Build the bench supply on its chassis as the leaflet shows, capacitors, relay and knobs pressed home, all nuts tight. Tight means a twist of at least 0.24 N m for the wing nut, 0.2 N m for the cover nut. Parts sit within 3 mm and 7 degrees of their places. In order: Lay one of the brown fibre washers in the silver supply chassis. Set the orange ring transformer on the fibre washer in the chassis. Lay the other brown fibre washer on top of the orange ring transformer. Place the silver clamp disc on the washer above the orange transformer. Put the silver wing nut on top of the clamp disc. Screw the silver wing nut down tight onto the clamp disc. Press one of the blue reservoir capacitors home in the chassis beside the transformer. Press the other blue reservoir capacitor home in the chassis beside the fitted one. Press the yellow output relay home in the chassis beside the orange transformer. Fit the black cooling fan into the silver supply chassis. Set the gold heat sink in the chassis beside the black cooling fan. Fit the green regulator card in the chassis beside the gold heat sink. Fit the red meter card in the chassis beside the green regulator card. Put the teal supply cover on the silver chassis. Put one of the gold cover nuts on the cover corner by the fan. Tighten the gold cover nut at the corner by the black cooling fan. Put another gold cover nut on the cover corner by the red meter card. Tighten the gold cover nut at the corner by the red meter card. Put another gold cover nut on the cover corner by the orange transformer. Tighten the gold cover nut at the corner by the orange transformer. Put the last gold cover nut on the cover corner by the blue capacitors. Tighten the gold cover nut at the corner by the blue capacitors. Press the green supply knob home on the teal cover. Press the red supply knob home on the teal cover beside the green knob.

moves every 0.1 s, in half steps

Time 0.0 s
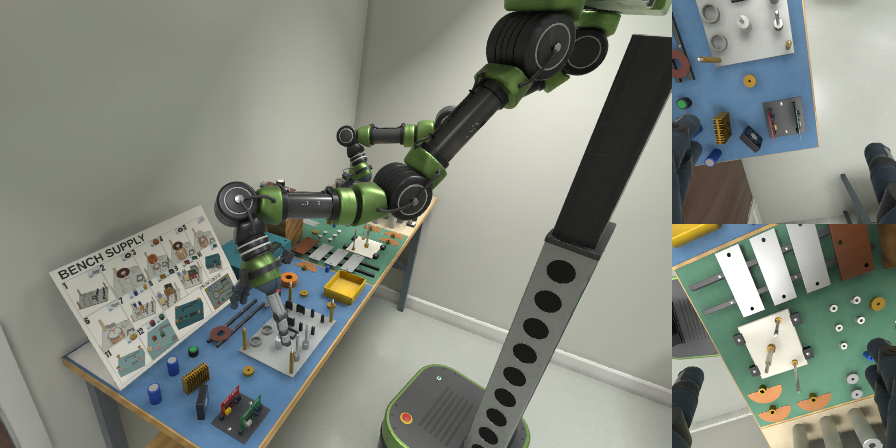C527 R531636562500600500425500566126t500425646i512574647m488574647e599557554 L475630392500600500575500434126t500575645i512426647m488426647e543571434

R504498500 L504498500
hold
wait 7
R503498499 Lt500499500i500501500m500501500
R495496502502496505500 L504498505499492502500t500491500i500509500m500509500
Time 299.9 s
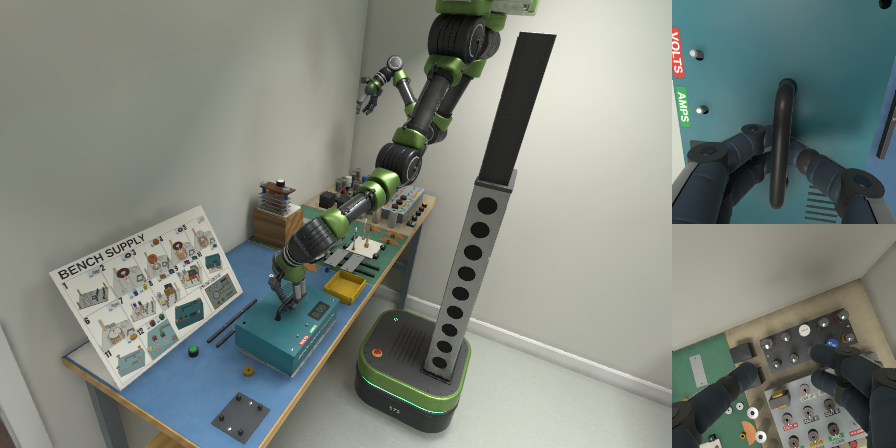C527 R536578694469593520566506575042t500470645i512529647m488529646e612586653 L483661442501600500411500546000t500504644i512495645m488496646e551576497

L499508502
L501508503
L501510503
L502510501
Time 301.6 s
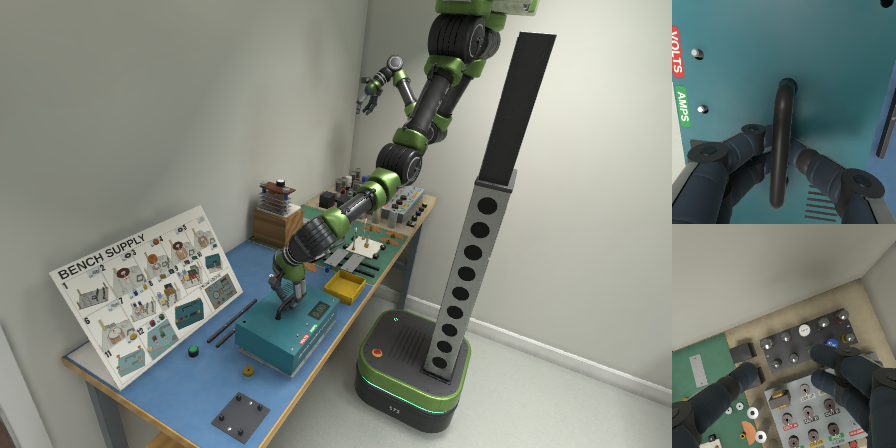C527 R536578694469593520566506575042t500470645i512529647m488529646e612586653 L483661443500600500411500546000t500504644i512495645m488496646e551577497

L499510502
L499510502
L499508502
L501510503
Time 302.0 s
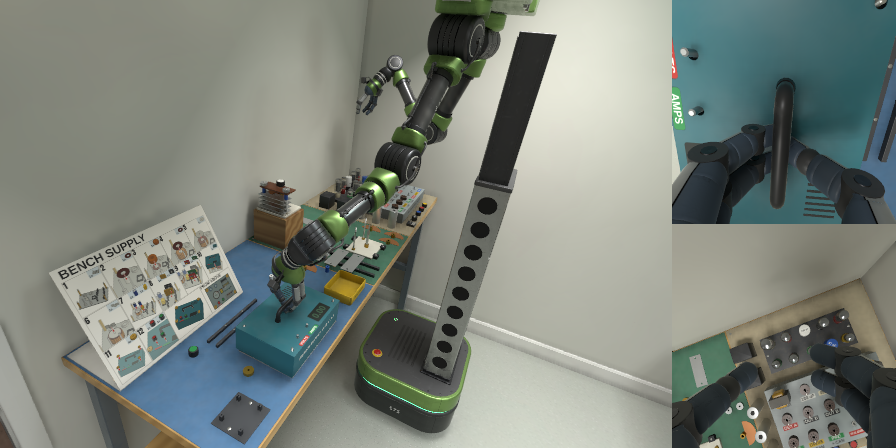C527 R536578694469593520566506575042t500470645i512529647m488529646e612586653 L482663443500600500411500546000t500504644i512495645m488496646e550576496

L503510502
L503506502
hold
hold
hold
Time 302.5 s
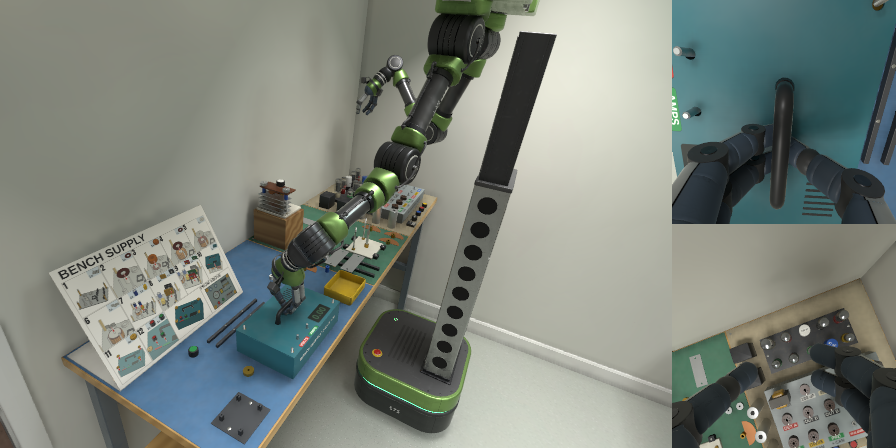C527 R536578694469593520566506575042t500470645i512529647m488529646e612586653 L482665443500600500411500546000t500504644i512495645m488496646e550575496

L504488500
L506480501
L507472499
L507468499
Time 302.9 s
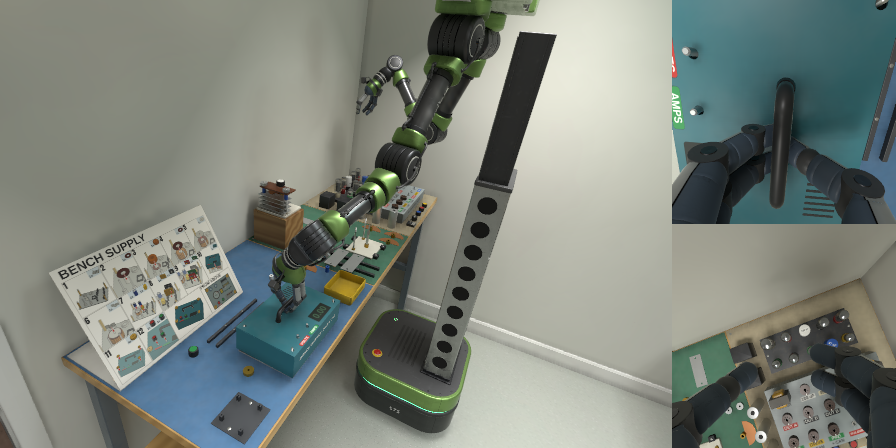C527 R536578694469593520566506575042t500470645i512529647m488529646e612586653 L483662443500600500411500546000t500504644i512495645m488496646e551576496

L506474501
L504482500
L502494501
L499502502
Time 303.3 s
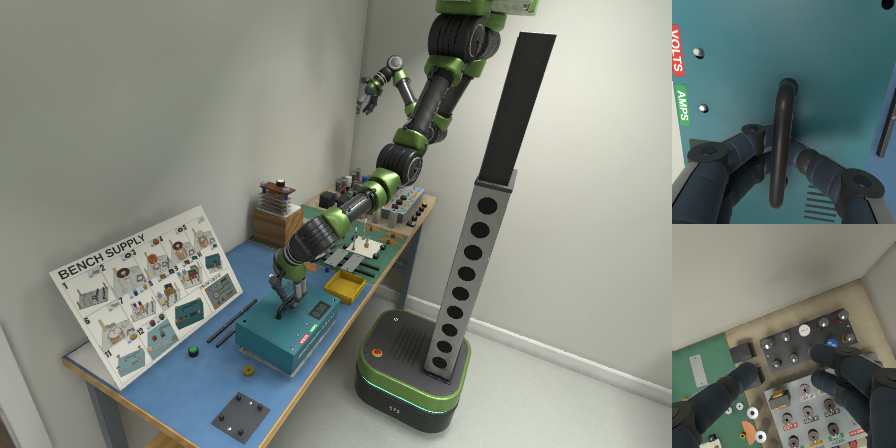C527 R536578694469593520566506575042t500470645i512529647m488529646e612586653 L483660443500600500411500546000t500504644i512495645m488496646e551577497

L499508502
L501510503
L501510503
L499508502
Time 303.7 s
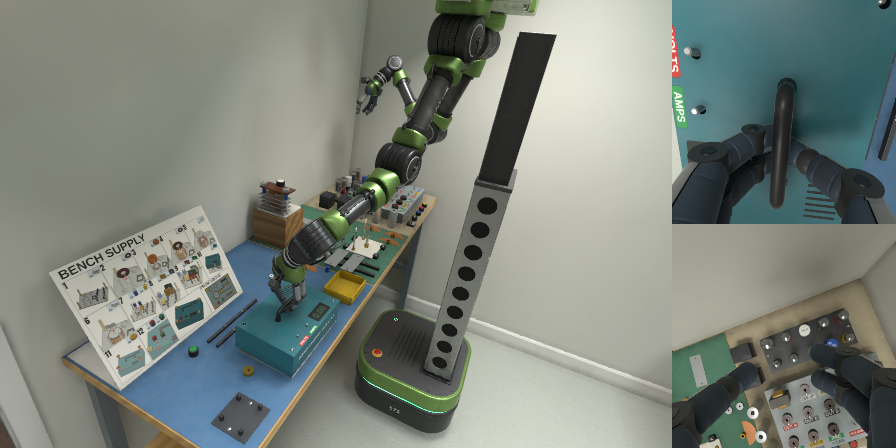C527 R536578694469593520566506575042t500470645i512529647m488529646e612586653 L483662443500600500411500546000t500504644i512495645m488496646e551576497

L501510503
L502510501
hold
hold
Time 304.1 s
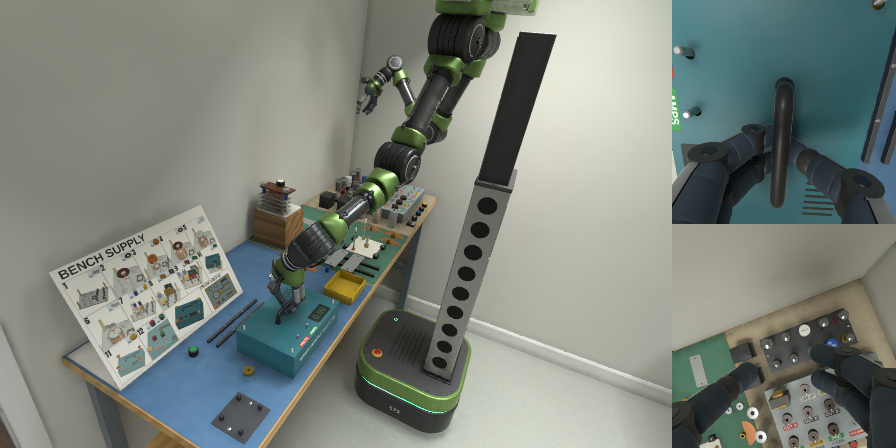C527 R536578694469593520566506575042t500470645i512529647m488529646e612586653 L482665443500600500411500546000t500504644i512495645m488496646e550576496

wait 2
L503500502t500497499i500502499m500503499
Lt500499500i500501500m500501500
Lt500504500i500496500m500495500
Lt500514501i500487501m500486500
Lt500514501i500487501m500486500
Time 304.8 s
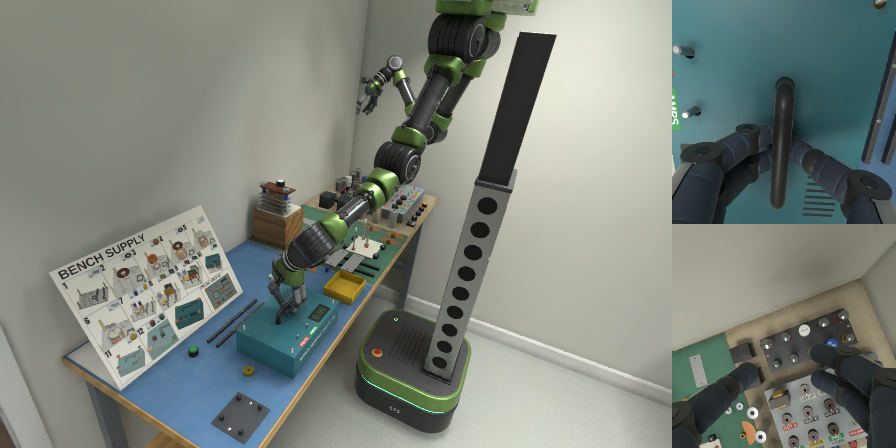C527 R536578694469593520566506575042t500470645i512529647m488529646e612586653 L482665443500600500411500546006t500512645i512488646m488489646e550575495

Lt500511501
hold
Li500498500
L502490501t500501500
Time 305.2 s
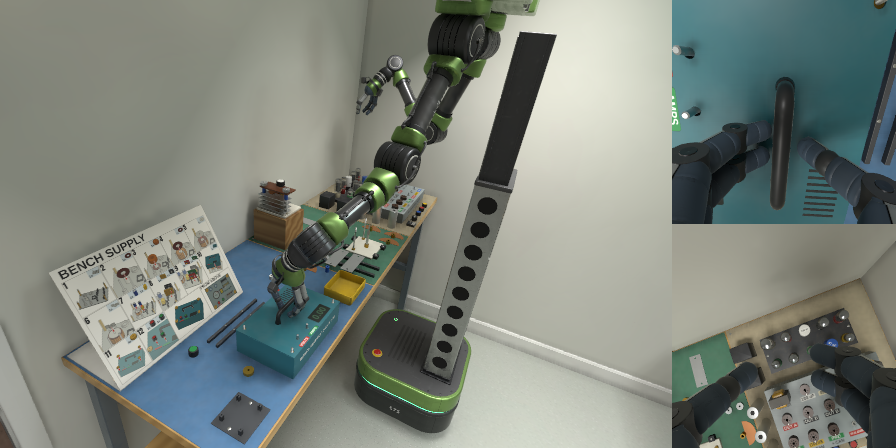C527 R536578694469593520566506575042t500470645i512529647m488529646e612586653 L482665443500600500411500546021t500519645i512482647m488482646e549575495

L502478501
L503460502
L503440502
L503432502
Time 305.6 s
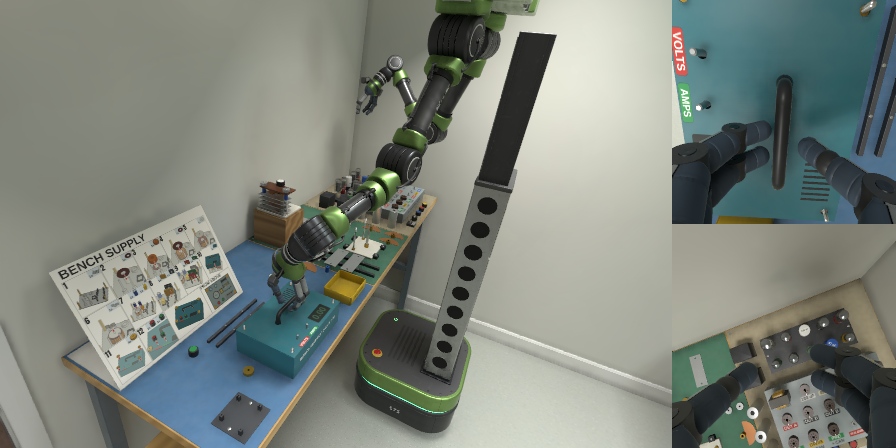C527 R536578694469593520566506575042t500470645i512529647m488529646e612586653 L482658443500600500411500546022t500520645i512481647m488481646e551577497

L502434501
L503450502
hold
hold
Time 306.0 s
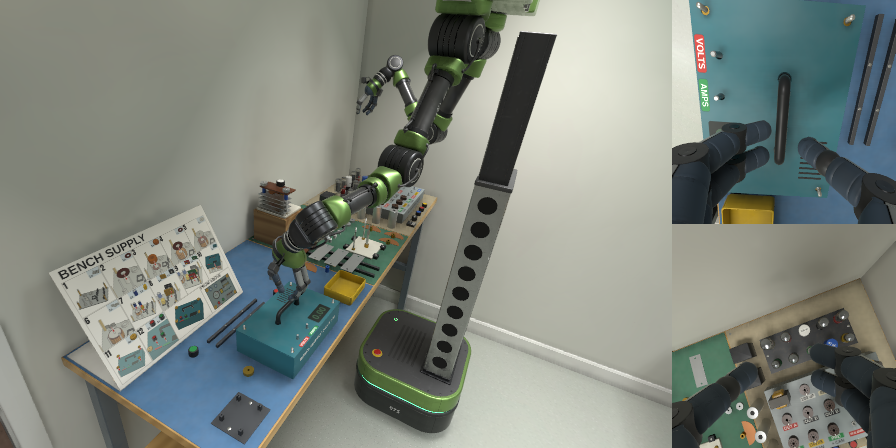C527 R536578694469593520566506575042t500470645i512529647m488529646e612586653 L482651443500600500411500546022t500520645i512481647m488481646e553579499

hold
hold
L516496500500512500500t500505500i500495500m500495500
L531496497500524500500t500506500i500494500m500494500
L558498496500544500500
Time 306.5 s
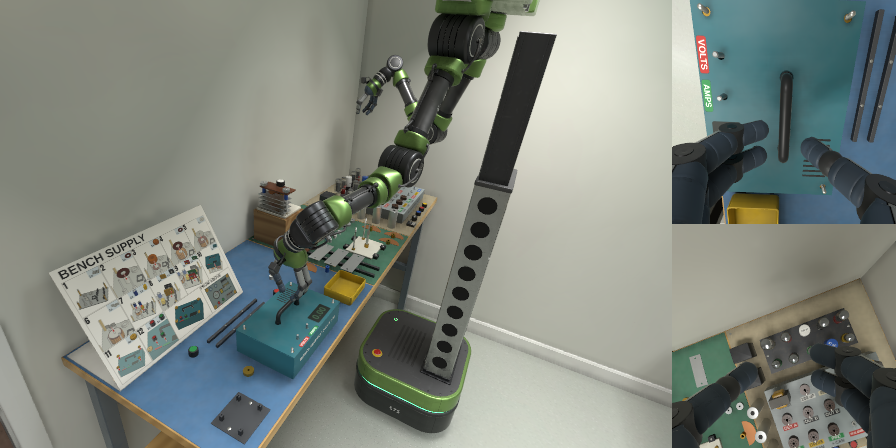C527 R536578694469593520566506575042t500470645i512529647m488529646e612586653 L483651443501600500413500549026t500522645i512479647m488479646e553579499

L575498497502562501500i500497500
L583498503502576501500
L581498516502582501500
L565498535500584500500
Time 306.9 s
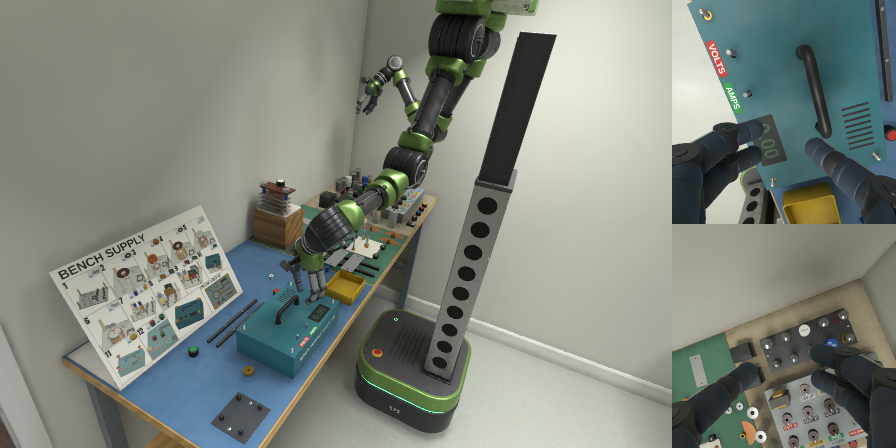C527 R536578694469593520566506575042t500470645i512529647m488529646e612586653 L494651443500600500434500575033t500526645i512475647m488476646e556579498

L546500553500584500500
L520506574495580502500
L502516591489576503500
L489522602481574505500
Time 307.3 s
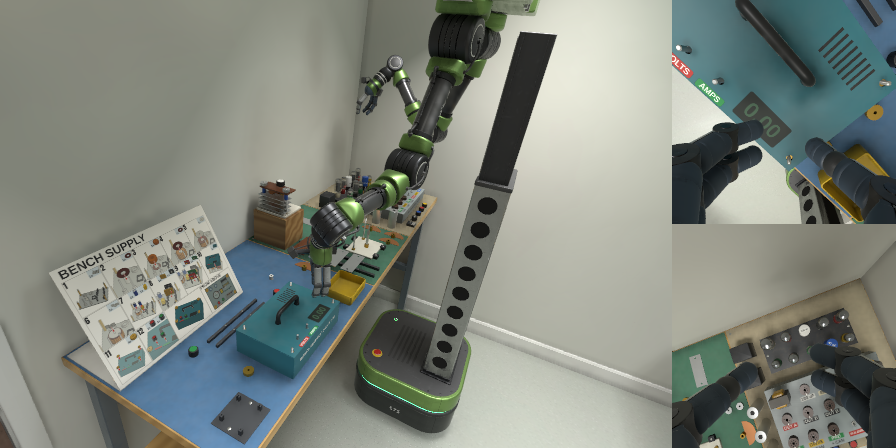C527 R536578694469593520566506575042t500470645i512529647m488529646e611586653 L501652453499600498479502598033t500526645i512475647m488475646e558582504

L486524607477574508500
L487524608476576510500
L492522608475578511500
L496518608476584510500
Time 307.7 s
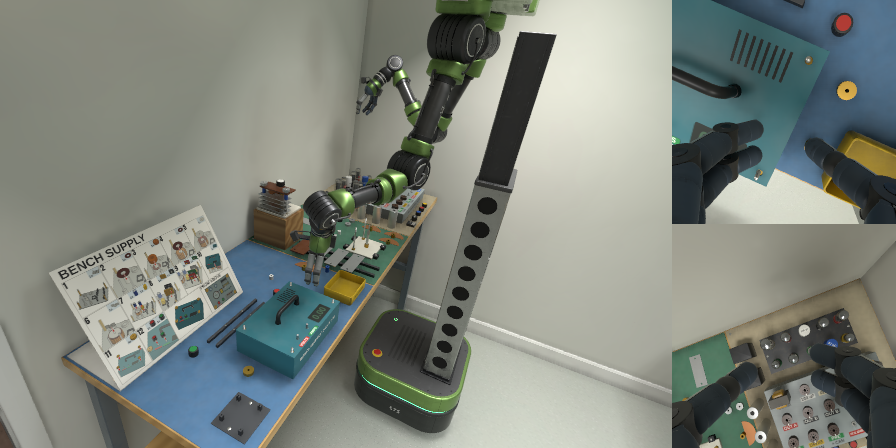C527 R536578695469593520566506575042t500470645i512529647m488529646e611586653 L498656470490599487520515597033t500526645i512475647m488475646e564587517

L499514607479588509500
L500510606480592507500
L501508604483594506500
L503504600484596505500
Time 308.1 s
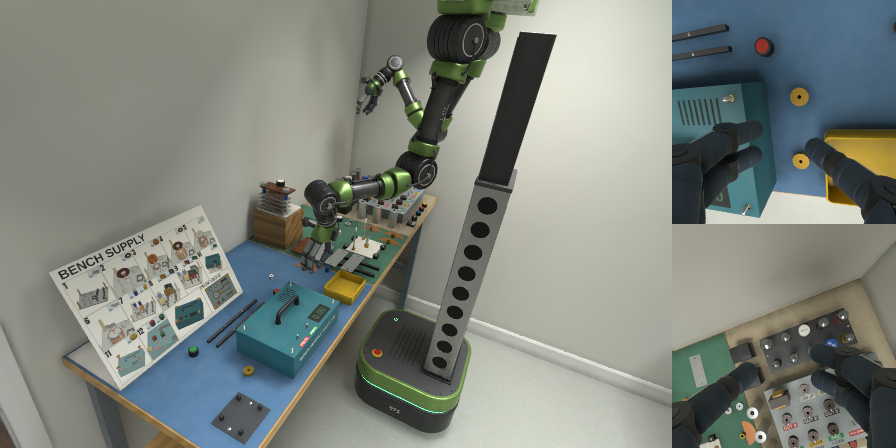C527 R536578695469593520566506575042t500470645i512529647m488529646e612586653 L498658487478596483563527573033t500526645i512475647m488475646e572590528

L503502600486596501500
L502498598487598499500
L502496598489598496500
L500494597491598495500
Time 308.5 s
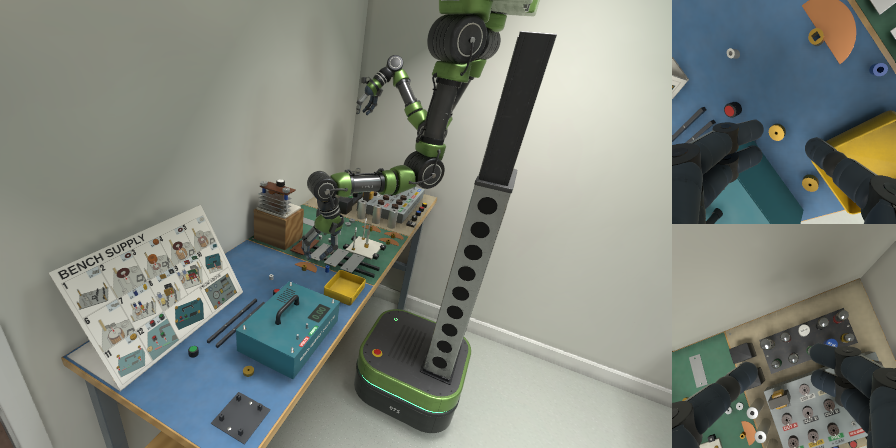C527 R536578695469593520566506575042t500470645i512529647m488529646e612586653 L498658503470595489591532528033t500526645i512475647m488475646e579591533

L500492597491596492500
L498490598491594492500
L495490598492594491500
L494488600491592488500
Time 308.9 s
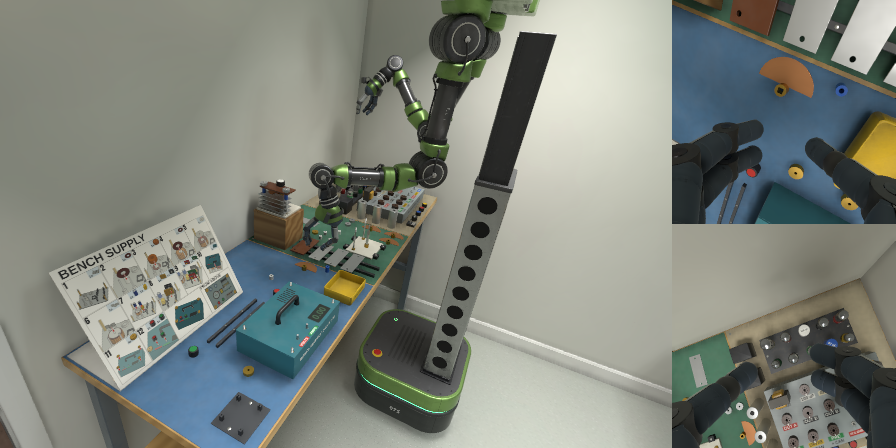C527 R536578695469593520566506575042t500470645i512529647m488529646e612586653 L497657519471596500593528476033t500526645i512475647m488475646e582591535

L494488600491590488500
L493486602491588488500
L492486603489586487500
L491486605489584487500
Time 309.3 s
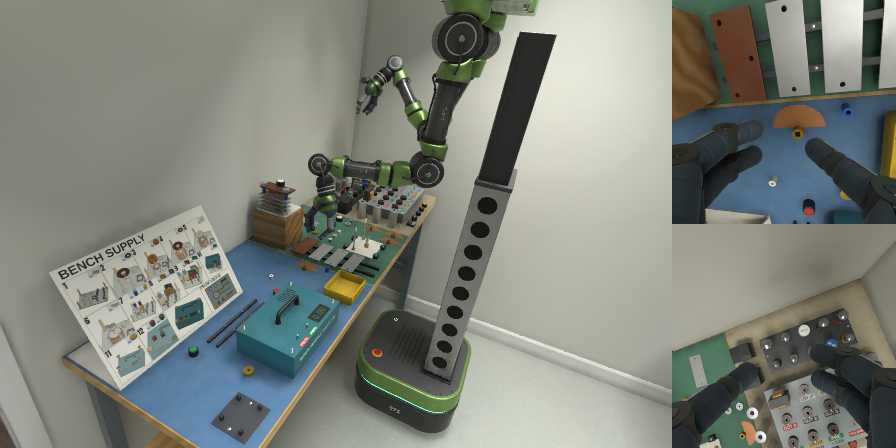C527 R536578695469593520566506575042t500470645i512529647m488529646e612586653 L496655535480598507571519432033t500526645i512475647m488475646e580591535

L492484608487582486500
L494484609487578486500
L495482610487576486500
L497482611487574483500
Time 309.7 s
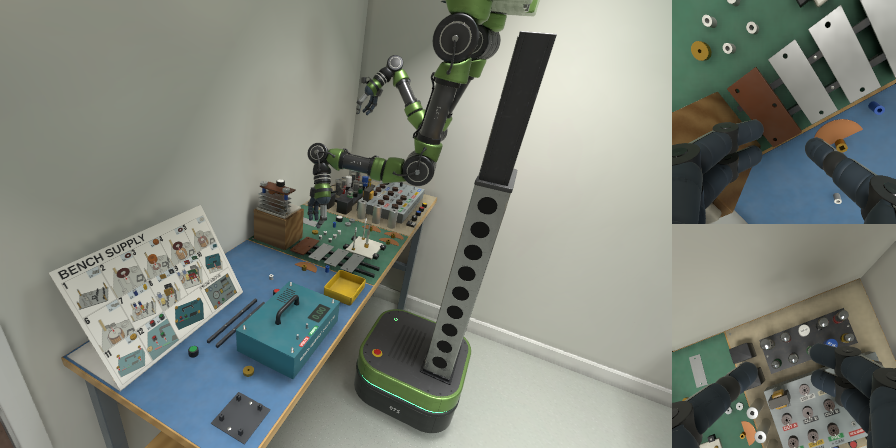C527 R536578695469593520566506575042t500470645i512529647m488529646e612586653 L495653553491599505536508407033t500526645i512475647m488475646e575590538

L499482612486574485500
L498486609490576490500
L497496606494578494500
L497522595499578497500
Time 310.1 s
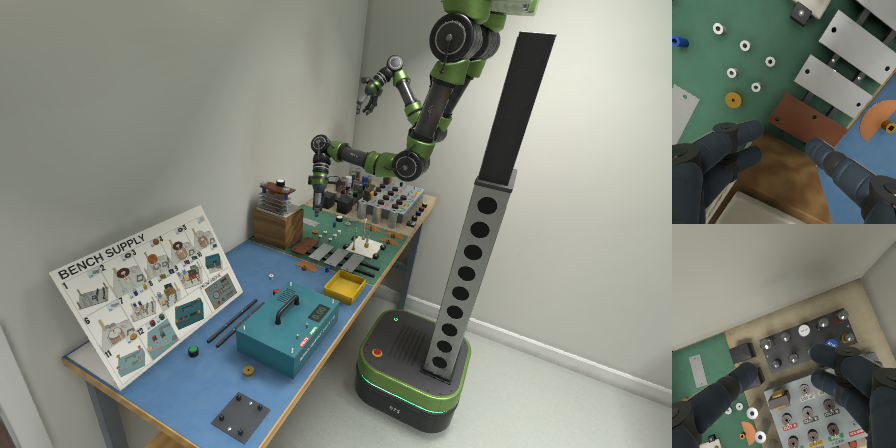C527 R536578695469593520566506575042t500470645i512529647m488529646e612586653 L495651571499600500494500400033t500526645i512475647m488475646e570590543

L497550583500574500500
L498582565500558500500
L498598552502538501500
L497590542502520501500
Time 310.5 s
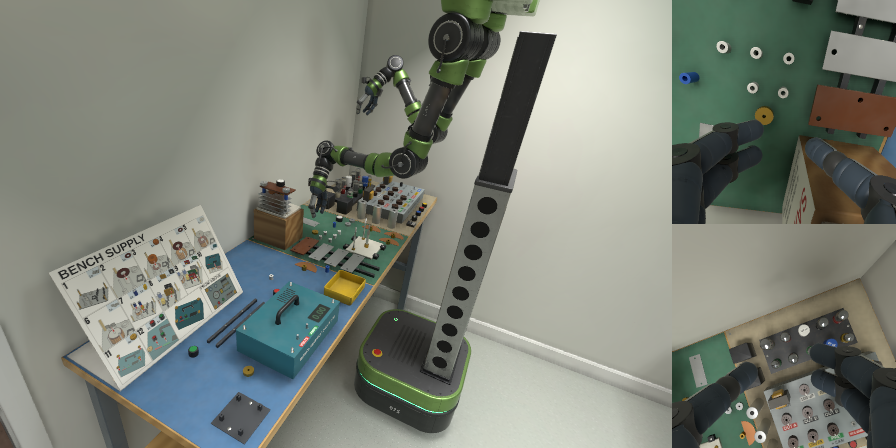C527 R536578695469593520566506575042t500470645i512529647m488529646e612586653 L494662583500600499460500408033t500526645i512475647m488475646e568589547

L498566536
L499536527
hold
hold
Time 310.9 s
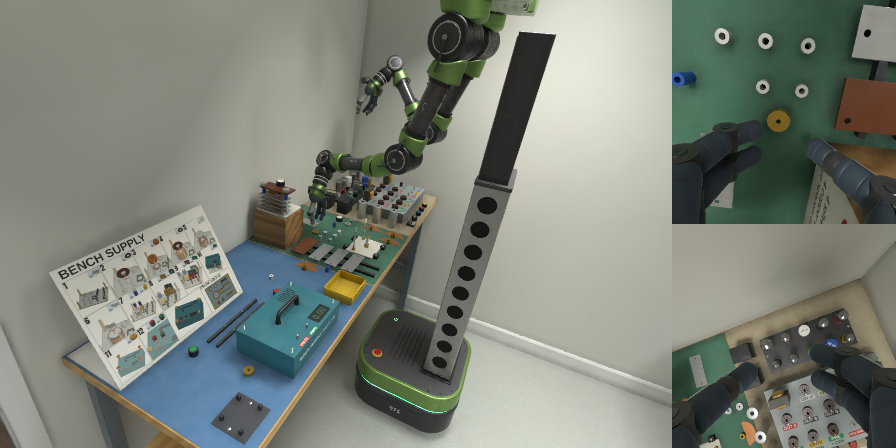C527 R536578695469593520566506575042t500470645i512529647m488529646e612586653 L494670588500600500457500410033t500526645i512475647m488475646e564588550

hold
hold
hold
hold
hold
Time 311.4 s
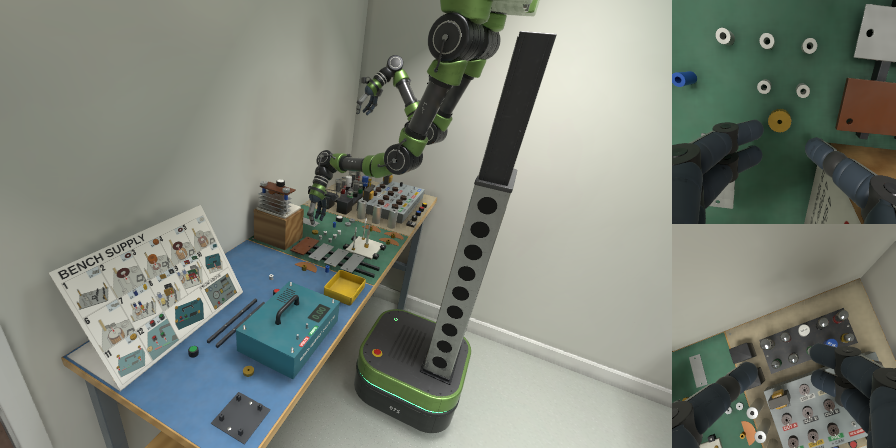C527 R536578695469593520566506575042t500470645i512529647m488529646e612586653 L494670588500600500457500410033t500526645i512475647m488475646e564588550

L499500497
L500500496
hold
hold
hold
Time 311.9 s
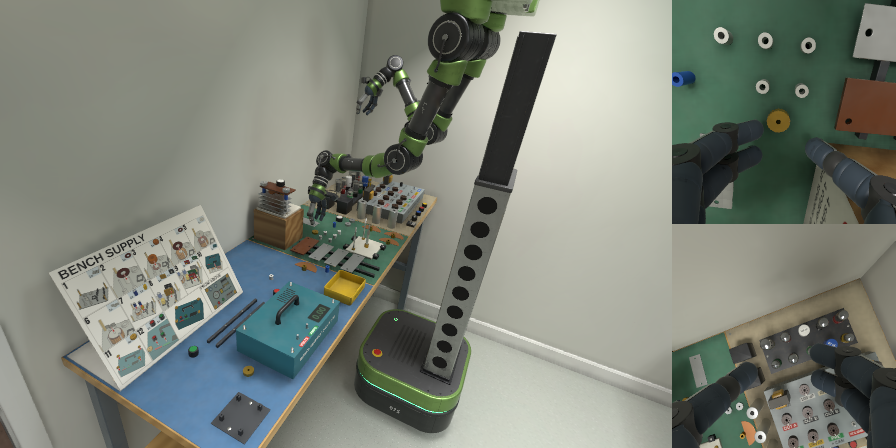C527 R536578695469593520566506575042t500470645i512529647m488529646e612586653 L494671588500600500457500410033t500526645i512475647m488475646e564588550

L500512500
L501528503
L502548505498502499500
L502558505
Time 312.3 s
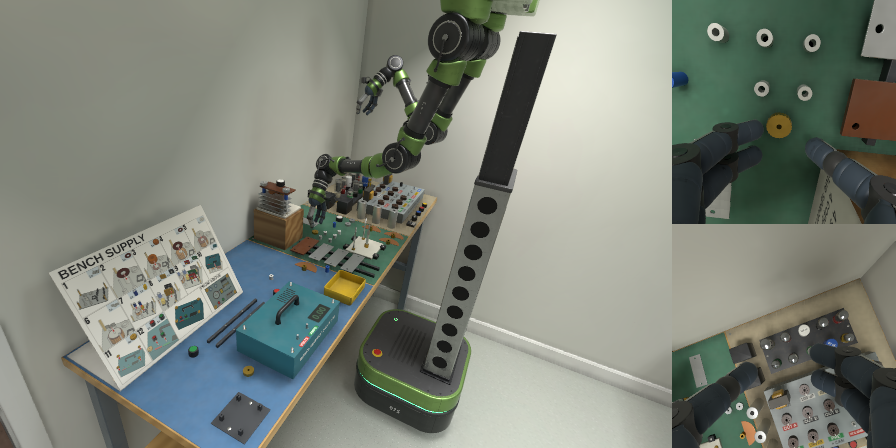C527 R536578695469593520566506575042t500470645i512529647m488529646e612586653 L493676588500600500457500410033t500526645i512475647m488475646e563587552

L502556504
L502546501
L502534501
L503524499
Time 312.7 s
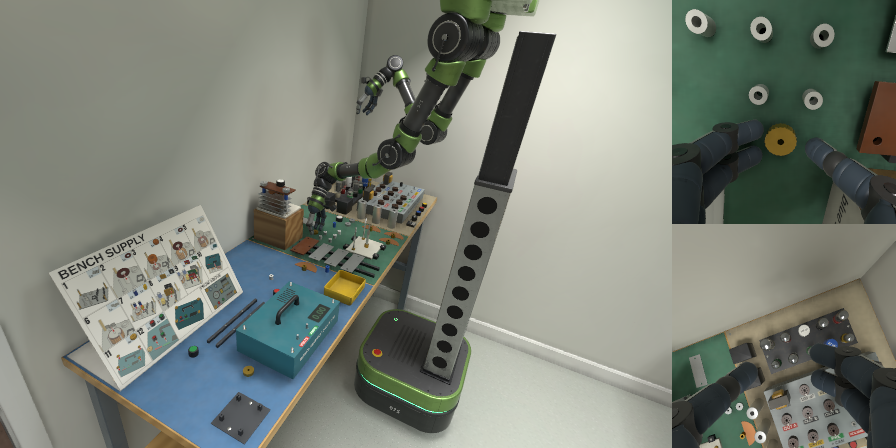C527 R536578695469593520566506575042t500470645i512529647m488529646e612586653 L493683589500600499456500410033t500526645i512475647m488475646e559585555

L503514499
hold
L501502498
L501500498
hold
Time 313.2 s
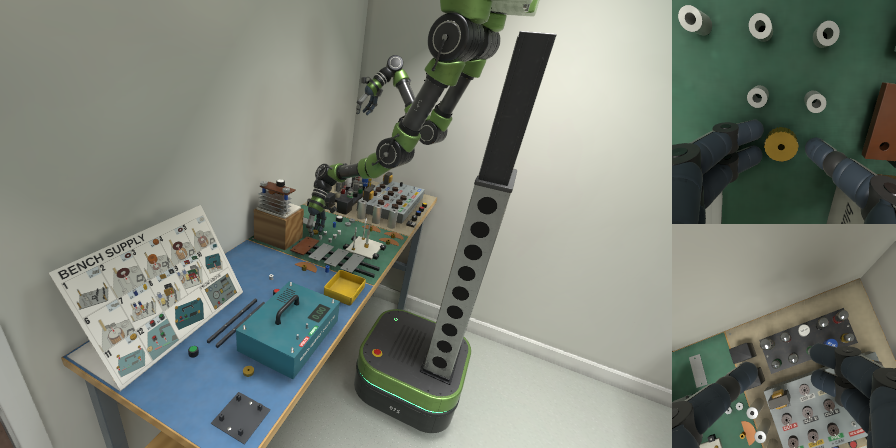C527 R536578695469593520566506575042t500470645i512529647m488529646e612586653 L494685589500600500456500410033t500526645i512475647m488475646e558585556

hold
Lt500495500i500505500m500505500
hold
Li500505500
Lt500495500i500505500m500505500
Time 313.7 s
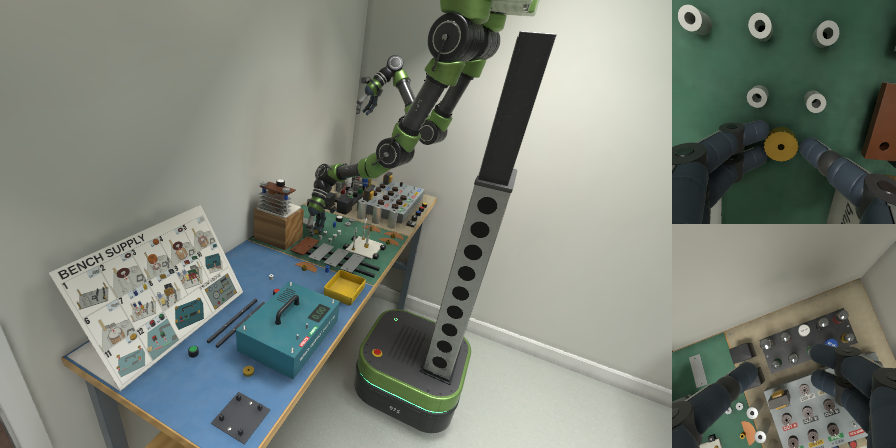C527 R536578695469593520566506575042t500470645i512529647m488529646e612586653 L494685589500600500456500410024t500521645i512480647m488480646e558585556

Lt500495500i500505500m500505500
Lt500495500i500505500
Lt500501500i500501500m500502500
Lt500496499i500503499m500503499
Lt500492497i500506498m500505498
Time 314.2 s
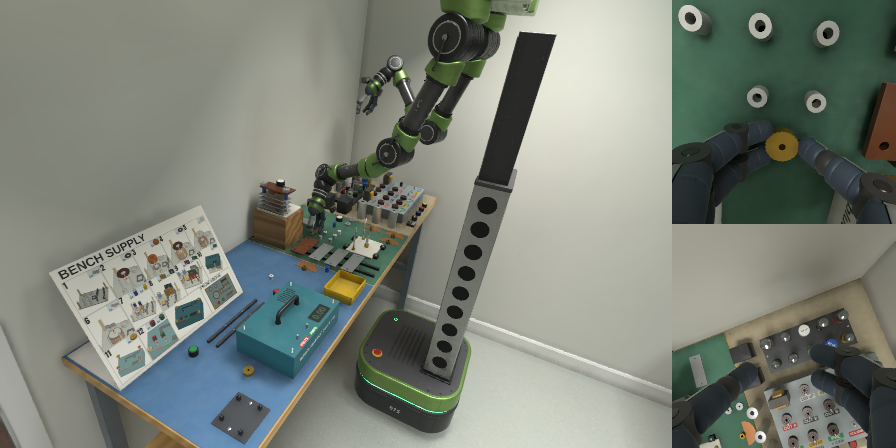C527 R536578695469593520566506575042t500470645i512529647m488529646e612586653 L494685589500600500456500410019t500519646i512482647m488483647e558585556

Lt500488495i500508496m500507497
Li500509497
Lm500508498
Lt500491497i500510497
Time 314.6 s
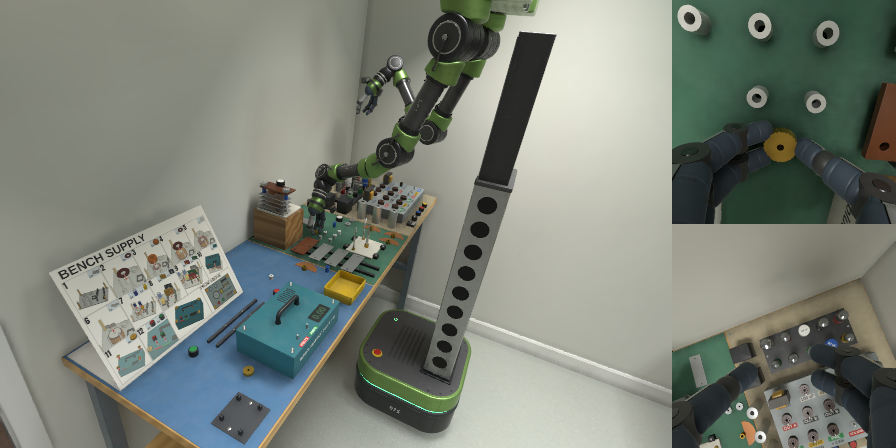C527 R536578695469593520566506575042t500470645i512529647m488529646e612586653 L494685589500600500456500410016t500516644i512483647m488483646e558585556

hold
Lm500509497
hold
L501496498
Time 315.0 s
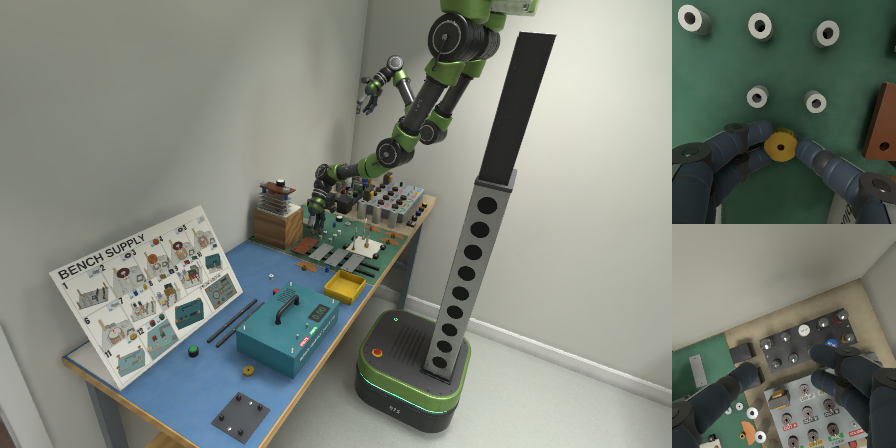C527 R536578695469593520566506575042t500470645i512529647m488529646e612586653 L494685589500600500456500410016t500517645i512483647m488484647e558585556

L501484498
L501466498
L503438499
L504412505
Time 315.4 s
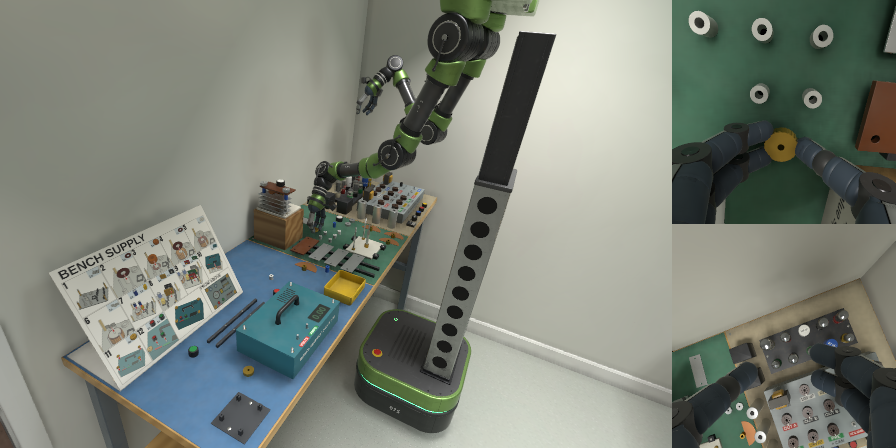C527 R536578695469593520566506575042t500470645i512529647m488529646e612586653 L493680589500600500456500410016t500517645i512483647m488484647e560586554

L513394521500498500500
L520386534500492500500
L521388516500476500500
L514398483500458500500
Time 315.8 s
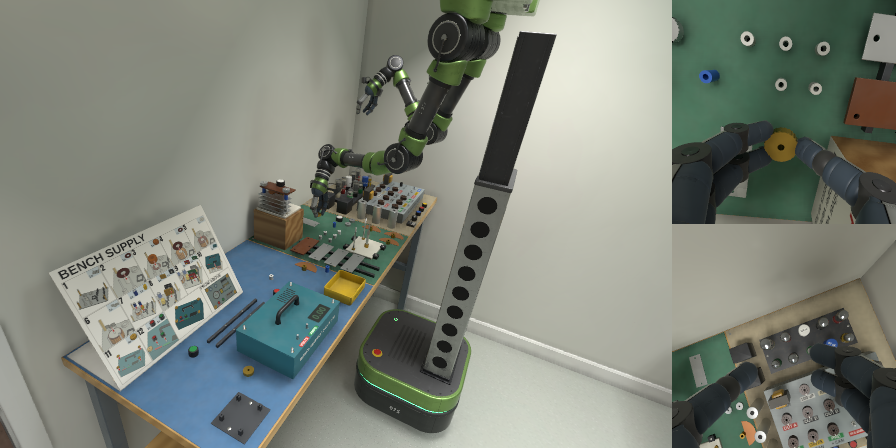C527 R536578695469593520566506575042t500470645i512529647m488529646e612586653 L496663593500600500460500408016t500517645i512483647m488484647e565587552

L509428439501438498500
L507462410501426498500
L503490389505422503500
L502508382511422509500
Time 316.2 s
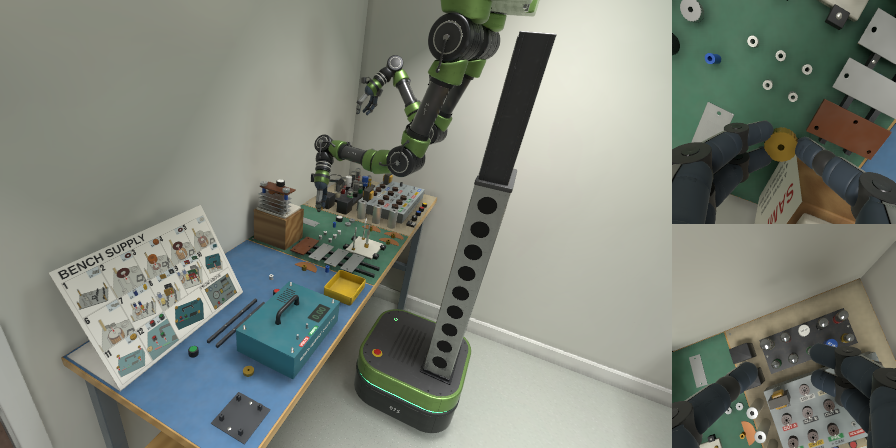C527 R536578695469593520566506575042t500470645i512529647m488529646e612586653 L497654584500600500490500400016t500517645i512483647m488484647e567589547

L503514377514424512500
L504516378515424513500
L506516379515422513500
L508514380514418512500
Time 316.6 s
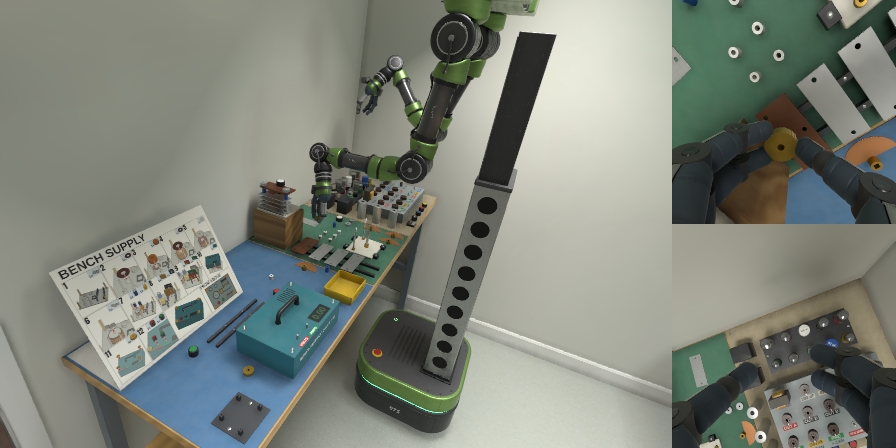C527 R536578695469593520566506575042t500470645i512529647m488529646e612586653 L496657562491599508537510408016t500517645i512483647m488484646e573590539

L509512383513416514500
L509510386511414513500
L511510387510412510500
L510510389508410509500
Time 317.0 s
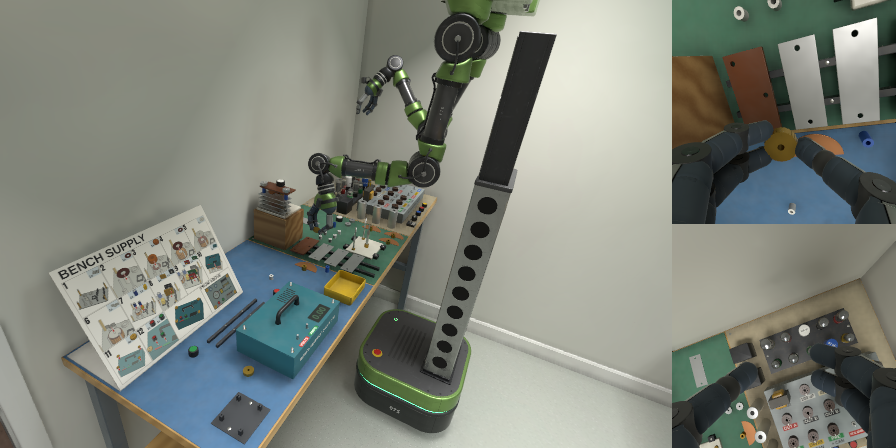C527 R536578695469593520566506575042t500470645i512529647m488529646e612586653 L497659546481598508570519431016t500517645i512483647m488484646e580591535

L512508390508410509500
L509506390507408508500
L508506392507406508500
L507504394508406507500
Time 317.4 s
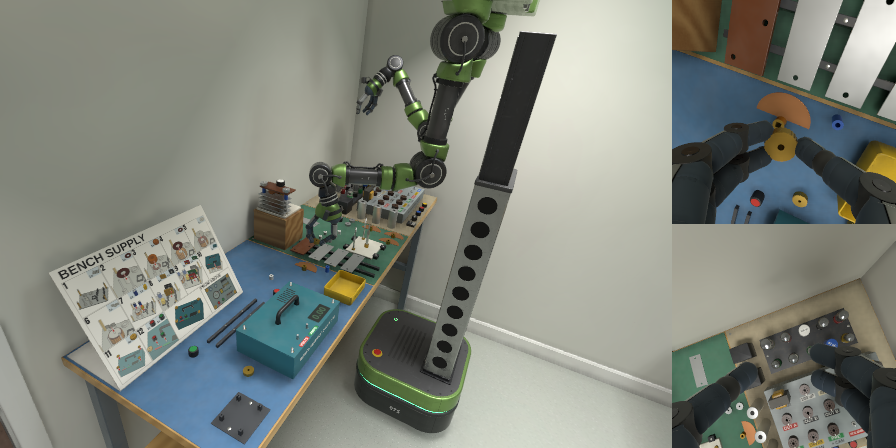C527 R536578695469593520566506575042t500470645i512529647m488529646e612586653 L498660526473596501595526482016t500517645i512483647m488484646e582591535

L505504393507404504500
L504502395508404502500
L504500392508404502500
L501498393509404500500
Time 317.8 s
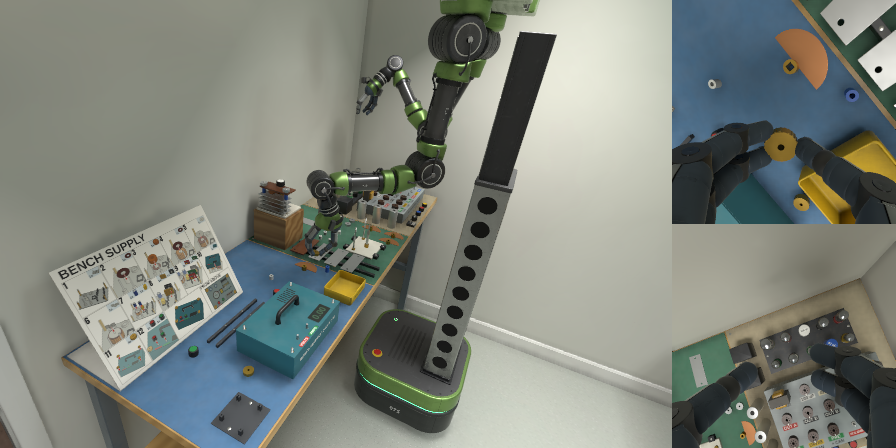C527 R536578695469593520566506575042t500470645i512529647m488529646e612586653 L498661508474596491590528534016t500517645i512483647m488484646e579591534

L502494391510404499500
L500492390512404495500
L501490388515406494500
L501486388516408493500
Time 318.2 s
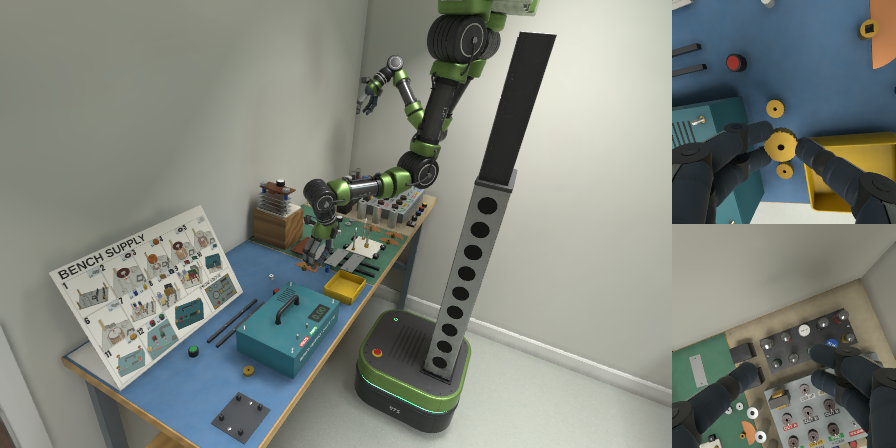C527 R536578695469593520566506575042t500470645i512529647m488529646e612586653 L498660491482597485560523576016t500517645i512483647m488484646e571590528

L496482394518412492500
L490476405522416489500
L474470428526422487500
L458464449527428485500
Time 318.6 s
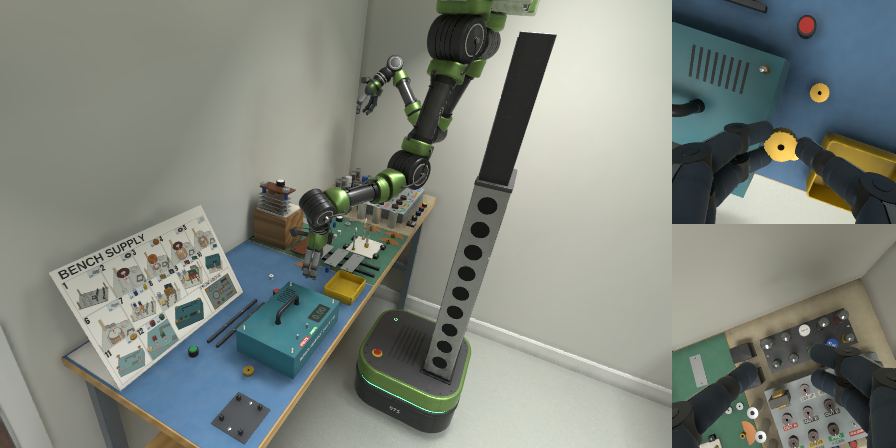C527 R536578694469593520566506575042t500470645i512529647m488529646e612586653 L497658475494599491519510598016t500517645i512483647m488484646e562587518

L436472475519428490500
L423482493512428495500
L428492505504436500500
L442494509502452501500
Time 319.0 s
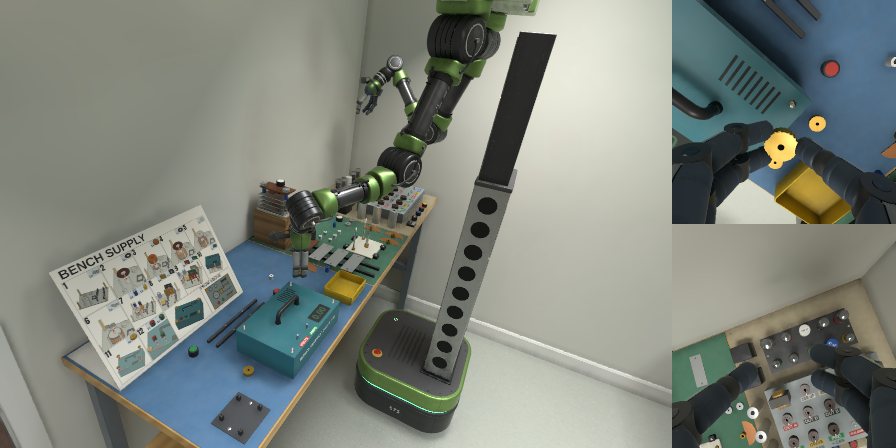C527 R536578694469593520566506575042t500470645i512529647m488529646e612586653 L487654472501600499484501599016t500517645i512483647m488484646e554583510

L466496508499470502500
Lt500492498
L497498501
hold
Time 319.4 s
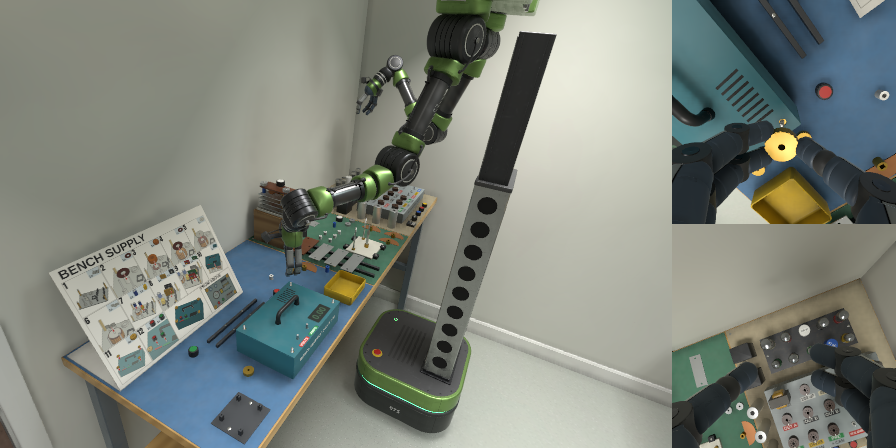C527 R536578695469593520566506575042t500470645i512529647m488529646e612586653 L481654473501600499467501594016t500517645i512483647m488484646e553582510

hold
hold
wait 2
L503496502
L505496503
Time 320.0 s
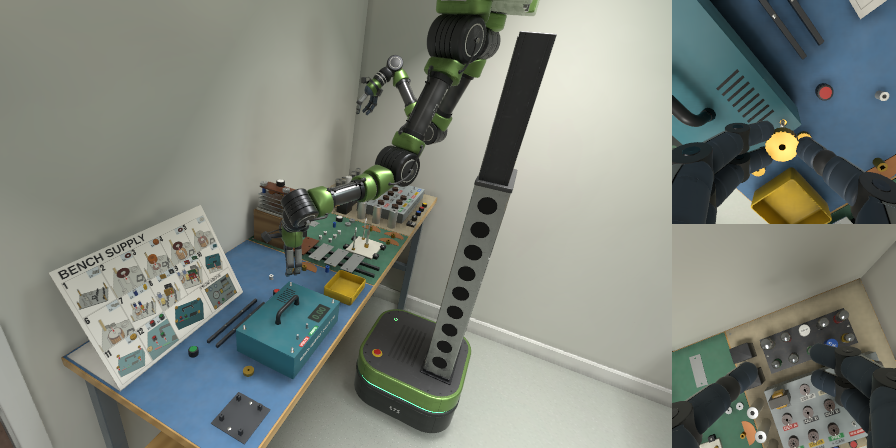C527 R536578694469593520566506575042t500470645i512529647m488529646e612586653 L481654473500600499467501594017t500518645i512484647m488485646e553582511

hold
L503498502
hold
hold
L503510499502500501500
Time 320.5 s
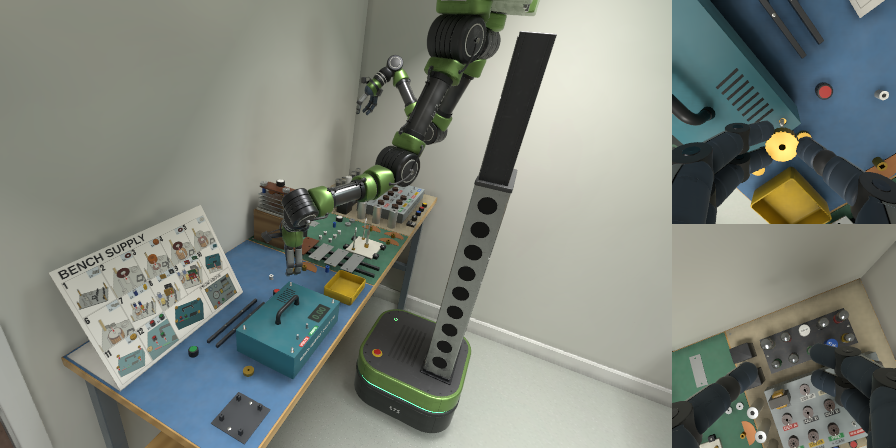C527 R536578694469593520566506575042t500470645i512529647m488529646e612586653 L481654473500600499467501594017t500518645i512484647m488485646e553583511

L504524500
L504536500
L504538500502500501500
L504532500
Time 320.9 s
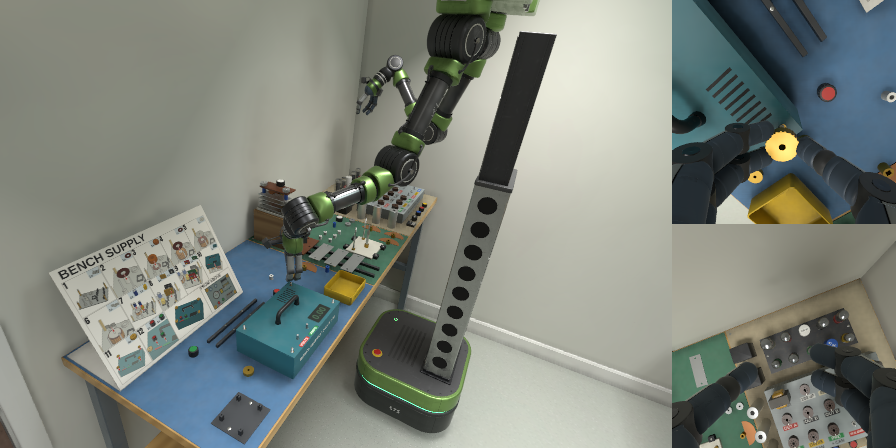C527 R536578694469593520566506575042t500470645i512529647m488529646e612586653 L481660473500600500467500594017t500518645i512484647m488485646e552582510

L504524500
L504516500
L503510499
hold
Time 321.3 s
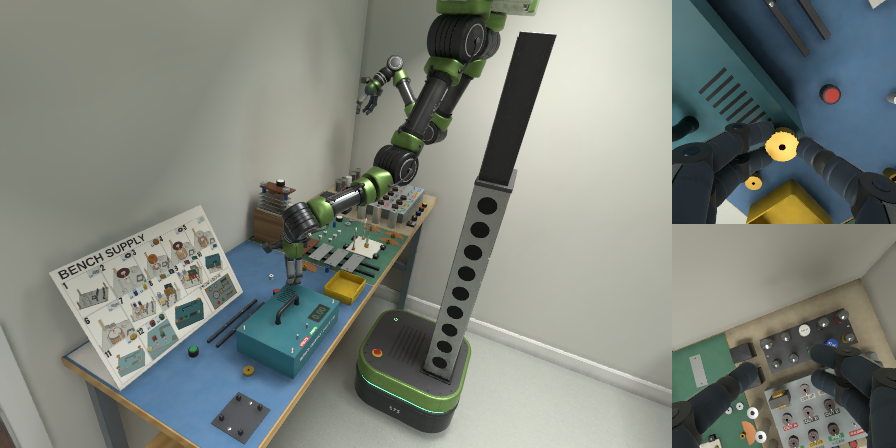C527 R536578694469593520566506575042t500470645i512529647m488529646e612586653 L481663473500600500467500594016t500518645i512484647m488485646e551582509

L502502501
hold
hold
L503498502t500490496
hold
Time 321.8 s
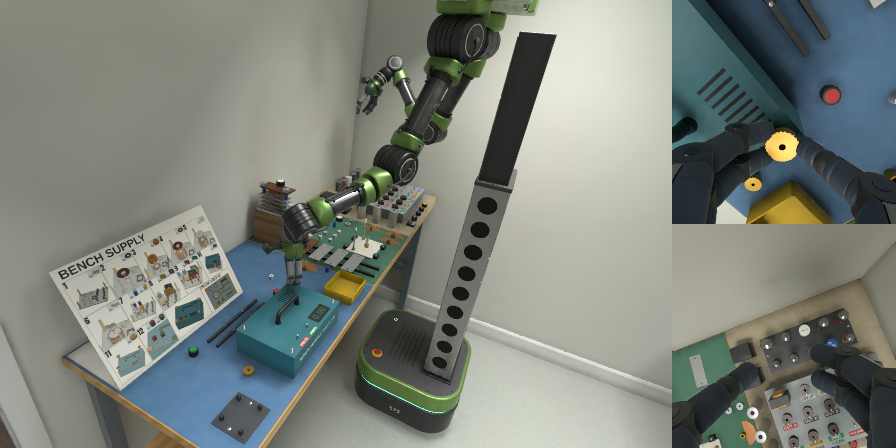C527 R536578694469593520566506575042t500470645i512529647m488529646e612586653 L481663473500600500467500594016t500518645i512484647m488485646e551581509

L503500502
L503502502
L502506501
L502508501
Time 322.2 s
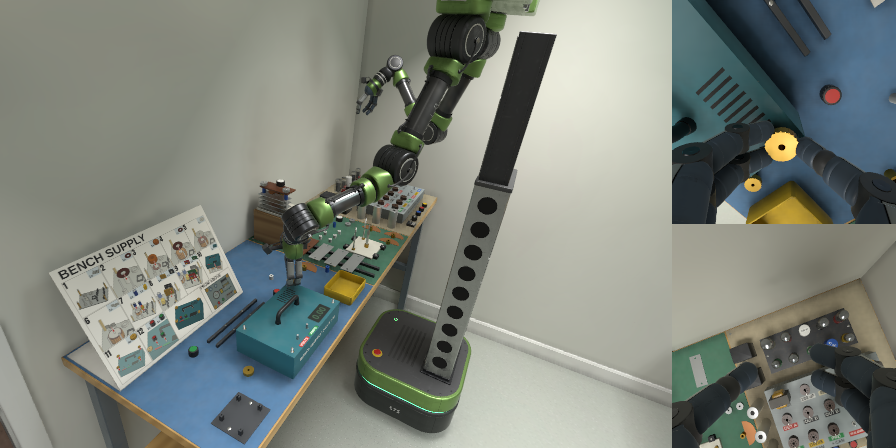C527 R536578694469593520566506575042t500470645i512529647m488529646e612586653 L481663473500600500467500594016t500517645i512484647m488485646e551581509

hold
hold
hold
L503498502500522500500
